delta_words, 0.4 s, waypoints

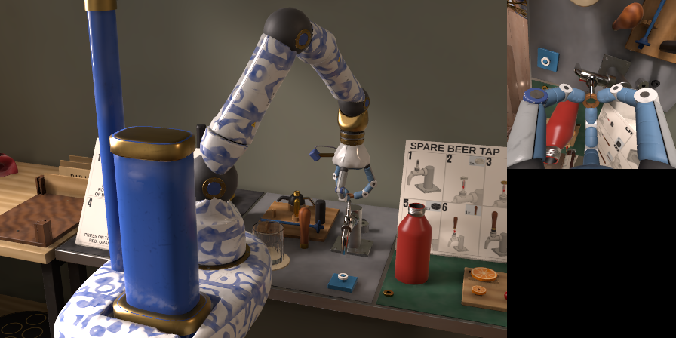R 236 616 1497, 0 100 -1, 55 0 84, 19, tips 0 -18 132, 15 9 132, -15 8 132. Base. Camera 786, 0 34 94, 100 1 0

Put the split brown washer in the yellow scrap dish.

R left 3 up 14 away 10 tipaway 2 tipright 1 close 14t500502499i496498497m504498498 B500500500
